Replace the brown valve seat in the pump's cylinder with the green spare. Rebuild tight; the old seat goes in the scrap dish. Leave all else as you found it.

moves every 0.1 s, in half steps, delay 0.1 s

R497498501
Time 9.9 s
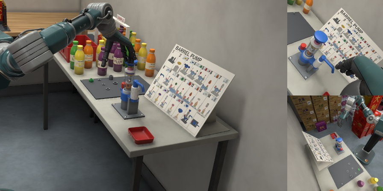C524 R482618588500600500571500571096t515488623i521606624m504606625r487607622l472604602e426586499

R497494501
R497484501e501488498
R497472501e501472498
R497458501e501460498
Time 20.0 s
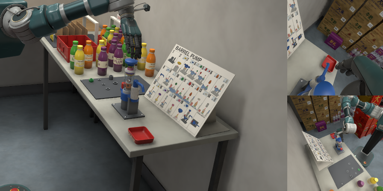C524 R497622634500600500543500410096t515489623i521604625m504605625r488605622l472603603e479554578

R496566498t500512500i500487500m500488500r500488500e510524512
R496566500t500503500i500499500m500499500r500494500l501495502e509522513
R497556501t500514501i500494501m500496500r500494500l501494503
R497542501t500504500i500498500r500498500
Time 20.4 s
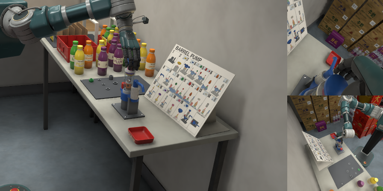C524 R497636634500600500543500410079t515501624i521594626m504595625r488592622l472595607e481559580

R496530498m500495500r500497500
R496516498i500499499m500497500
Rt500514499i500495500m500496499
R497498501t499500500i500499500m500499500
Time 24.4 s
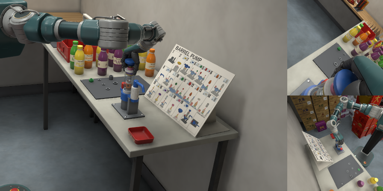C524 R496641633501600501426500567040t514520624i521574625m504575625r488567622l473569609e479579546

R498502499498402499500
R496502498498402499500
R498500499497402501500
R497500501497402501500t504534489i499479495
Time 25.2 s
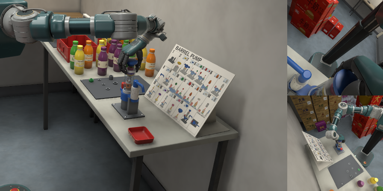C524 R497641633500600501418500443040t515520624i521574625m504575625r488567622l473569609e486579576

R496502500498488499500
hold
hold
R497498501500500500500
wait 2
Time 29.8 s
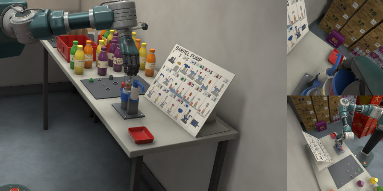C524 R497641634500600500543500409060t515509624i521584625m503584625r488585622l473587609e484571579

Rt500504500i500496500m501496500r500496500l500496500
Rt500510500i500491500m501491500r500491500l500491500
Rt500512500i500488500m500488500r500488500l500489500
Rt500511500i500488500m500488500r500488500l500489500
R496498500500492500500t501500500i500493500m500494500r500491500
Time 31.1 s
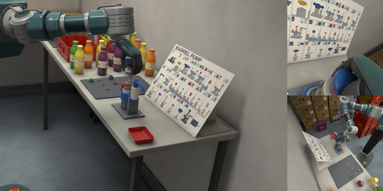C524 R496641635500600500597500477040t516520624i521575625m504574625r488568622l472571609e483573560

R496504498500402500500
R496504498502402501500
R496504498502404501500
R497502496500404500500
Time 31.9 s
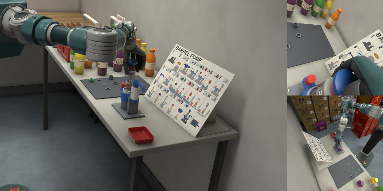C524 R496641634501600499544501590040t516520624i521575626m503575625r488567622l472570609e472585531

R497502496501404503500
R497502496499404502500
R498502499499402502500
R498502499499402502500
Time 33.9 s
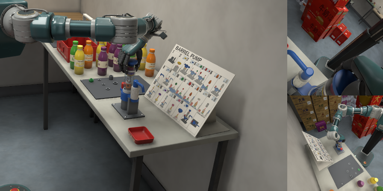C524 R497641634500600501424501435040t514519624i521574626m503575625r488567622l472570609e486583578

Rt500499500r500502500l500502500
R496500500500502500500t500499500i500502500m500502500r500503500l500503500
R496500498500522500500t500499500i500502500m500503500r500503500l500504500e500494496
R496500498500548500500t500495500i500505500m500505500r500506500l500506500
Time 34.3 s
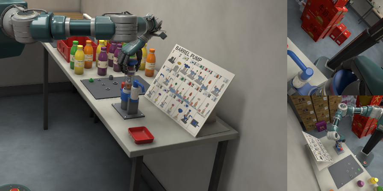C524 R497641634500600500422500437046t514516624i521577626m503577625r488570622l472572609e486582578

R496498498500578500500t501490500i500509500m500509500r500513500l500514500
R495498497500600500500t501492500i500506500m501506500r500513500e497508440
R494498499500610500500t501497500
R496498500500610500500
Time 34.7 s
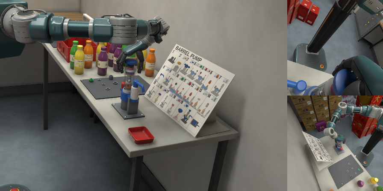C524 R496641633501600500400500493062t514508624i521584626m504585625r487583622l472586610e486582570

R496498500500612500500
R495498502503612499500
R495498502503612499500
R495498502501610498500
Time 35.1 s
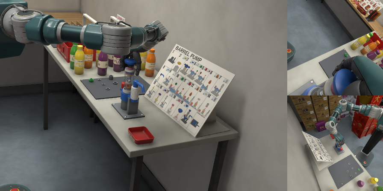C524 R496641633500600499427501568061t515509624i521584626m504585625r487584622l472587609e481585550

R496496503501604498500e461502426
R496496503503596499500
R496498503503588499500
R496500503500584500500
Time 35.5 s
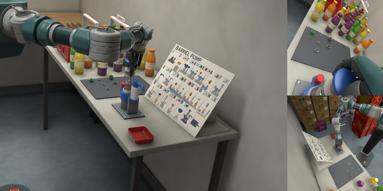C524 R496641634500600500492500600061t515509624i521584626m504585625r487584622l472587609e474586534

R496498503500580500500
R496498503500580500500
R499498502500582500500
R499498502501584498500
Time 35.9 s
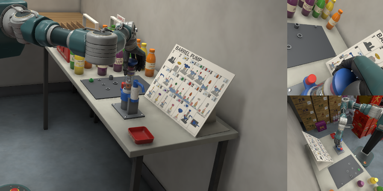C524 R495641634500600500549501587061t515509624i521584626m504585625r487584622l472587609e471587531

R499498502501590498500e524478541
R498498504500594500500
R500496504498600499500
R499498502498608499500e540470601
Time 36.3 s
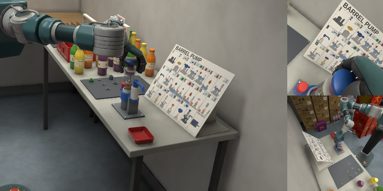C524 R496641634499600501592500538061t515509624i521584626m504585625r487584622l472587609e476583539

R500498500498612499500
R498498499498612499500e527478606
R498498499497612501500
R498498499497612501500e508466594
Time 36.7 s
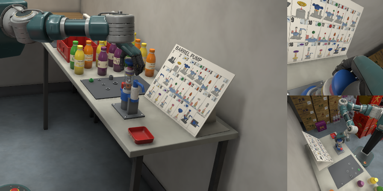C524 R497641634500600501591500459061t515509624i521584626m504585625r487584622l472587609e484578561

R496500498499600502500e499456576
R496494498500580500500e494458555
R496496498500550500500
R498498499500522500500
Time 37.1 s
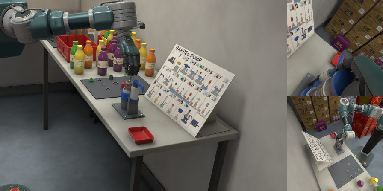C524 R497641634500600500547500412061t515509624i521584626m504585625r487584622l472587609e484571577

hold
hold
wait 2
Rt500505500i500497500m500497500r500497500l500497500
Rt500511500i500492500m500491500r500491500l500492500
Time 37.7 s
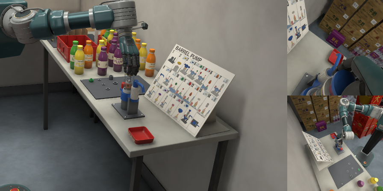C524 R497641634500600500543500410061t515509624i521584626m504585625r487584622l472587609e484570578

Rt500513500i500488500m500488500r500488500l500489500
Rt500511500i500488500m500488500r500488500l500490500
R497498501500494500500t500498500i500488500m500488500r500489499l500490500
R497498501500472500500t501507499i500496499m500499499r500497500l500496500
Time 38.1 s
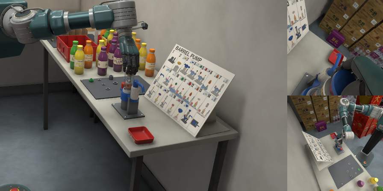C524 R497641634500600500543500410043t515517625i521575626m504575626r487572622l472576610e484570578

R496500503500448500500t502523495i499491497m500497498
R495502502500424500500t503538489i499487495m500496497
R496502500500410500500t502536489i499483495m500492497
R496500498501404498500t502535489i499479495m501488497r500499500l500498500
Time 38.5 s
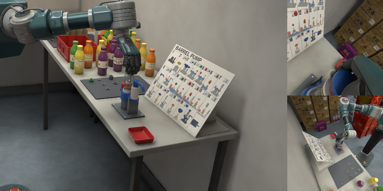C524 R497641634500600500565500424042t516518624i521574625m504574625r487569622l472571610e484570573

R498502499501404498500i499478495m501487497r500498500
R498502499500404500500t501534489
R496502500499404502500
R496504498499402502500
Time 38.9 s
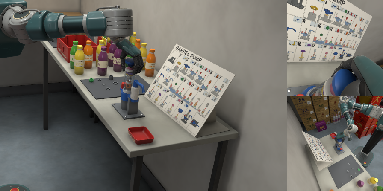C524 R496641635500600500600500493040t516520624i521574625m504574625r487568622l472570610e482574556

R496504498502402501500
R495504497502402501500
R496502495501404503500
R497504496499404502500
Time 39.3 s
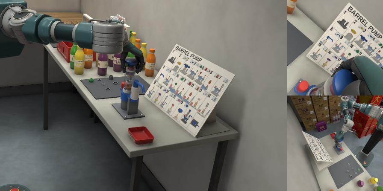C524 R496641635501600500580500560040t516520624i521574625m504575625r487567622l472569610e475582537

R497504496501402503500
R497502496501402503500
R497502496501404503500
R497502496499404502500t500534489
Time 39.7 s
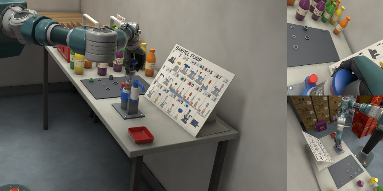C524 R496641634501600500521500598040t516520624i521574625m503575625r487567622l472569610e472585531

R497504496499402502500
R499502497499402502500
R498502499499402502500
R498502499497402501500
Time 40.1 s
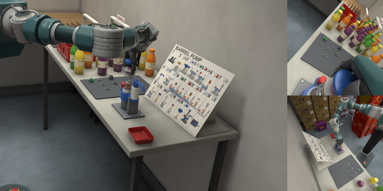C524 R496641634501600500452500588040t514520624i521574625m503575626r487567622l472569610e477584540

R498502499497402501500
R498502499497402501500
R498502499497402501500
R498502499498402499500
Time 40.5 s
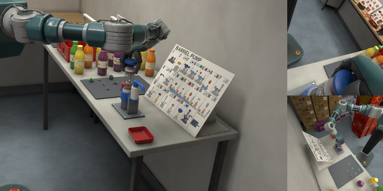C524 R496641633500600501406500535040t513520624i521574625m503575626r487567622l472569610e483583557

R497500501498404499500
R497500501498404499500
R497500501498414499500
R497502501496430498500
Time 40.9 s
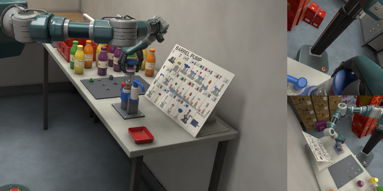C524 R497641633500600501406500465040t513520624i521574625m503575626r487567622l472569610e486584572

R497502501498456499500t504534489m501487496
hold
hold
Rt503529492i499482496m501489497e499486506
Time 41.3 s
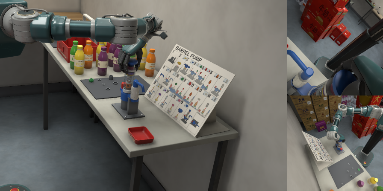C524 R497641634500600501424500435040t514520624i521574625m503575625r487567622l472569610e486584578

Rt501513498i500492499m500495499
Rt500499500i500501500m500501500
R496502500498504499500t500499500i500501500m500501500r500501500l500501500e499494502
R496502500498526499500t500499500i500502500m500502500r500503500l500503500e499494493
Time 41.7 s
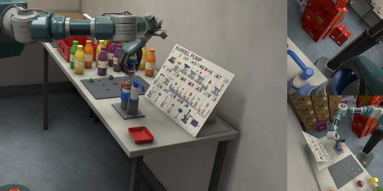C524 R497641634500600500424500435042t514518624i521575626m503575625r487567622l472569610e486582578

R496500500500552500500t500499500i500502500m500502500r500504500l500504500
R495498497500580500500t500496500i500504500m500504500r500506500l500506500
R495498497500600500500t501490500i500510500m500509500r500513500l500515500e495510435
R494498499500610500500t501492500i500507500m501507500r500513500
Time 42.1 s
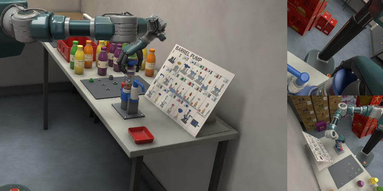C524 R497641634500600500406500465048t513516624i521578626m503578625r487572622l472574610e486582573

R494498499500612500500t501496500m501503500
R496498500501612498500t501500500
R495496502503614499500
R495496502502614501500e462506402
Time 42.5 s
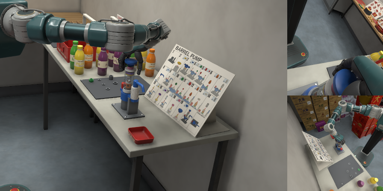C524 R496641633500600499406501535062t514509624i521585626m504585625r487584622l472587610e483584555

R495498502502610501500
R496498503501602498500
R496498503501594498500
R496498503500588500500
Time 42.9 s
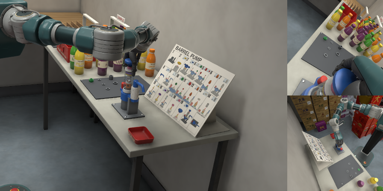C524 R496641634500600499469501595061t515509624i521585626m504584626r487584622l472587610e475586537

R496498503502584501500
R496498503500582500500
R496498503500582500500
R498498504501582498500e505488512
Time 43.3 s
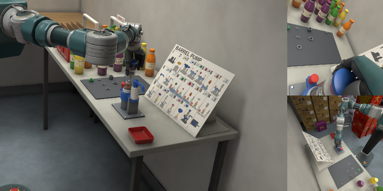C524 R496641634500600499530501595061t515509624i521585626m504584626r487584622l472587610e471587531

R499498502501584498500
R499496502501590498500
R499500502500594500500e533476566
R501498503498602499500
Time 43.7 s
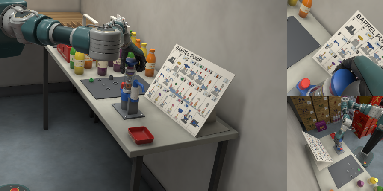C524 R496641634500600500580500560061t515509624i521585626m504584626r487584622l472587610e475584536

R499498502498608499500e539468603
R497498501498612499500
R498496499498612499500e526482608
R498498499499612502500e517482599
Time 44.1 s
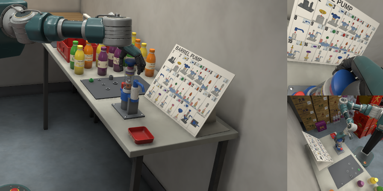C524 R496641635500600501599500487061t515509624i521585626m504584626r487584622l472587610e483578556

R496500498499612502500e507466591
R496498498497598501500e499460576
R497496501497576501500e495464554
R498498499500546500500
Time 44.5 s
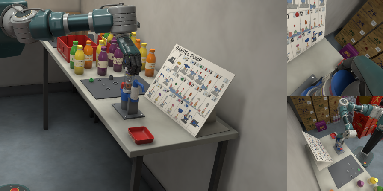C524 R497641634500600500561500421061t515509624i521585626m504584626r487584622l472587610e485572575

R498498499500520500500
hold
hold
hold
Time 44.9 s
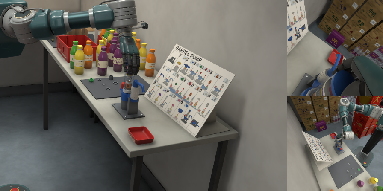C524 R497640634500600500543500410061t515509624i521585626m504584626r487584622l472587610e484570579

hold
hold
R497500501
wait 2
Rt500502500m500499500r500499500
Rt500507500i500494500m500493500r500493500l500495500
Rt500512500i500489500m500488500r500488500l500489500
Rt500512500i500488500m500488500r500488500
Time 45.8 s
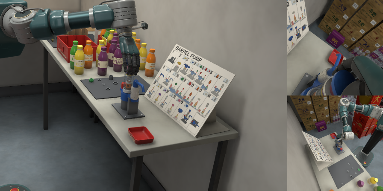C524 R497641634500600500543500410053t515513624i521581626m504580626r487580622l472583610e484570579

Rt500511500i500488500m500487500r500487499l500491499
R497498501500482500500t500501499i500499499m500498499r500496499
R497500501500458500500t501515497i499493498m500496498
R495500502500432500500t502529492i499487497m500493497r500502500
